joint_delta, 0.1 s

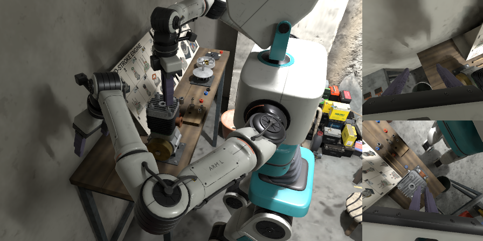R joints 118 -5 -87 78 -62 96 -140, 361 102 279, 0 0 -100, -71 71 0, 12. L joints 107 68 -88 110 -92 83 33, 508 318 230, 42 -7 -91, -18 -98 0, 93. Torso joints 346. Base. Camera 34 773 824, 29 -70 -65, -92 -39 0

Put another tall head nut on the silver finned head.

R494503497508495492502488 L500501500500501500500500 B500500500
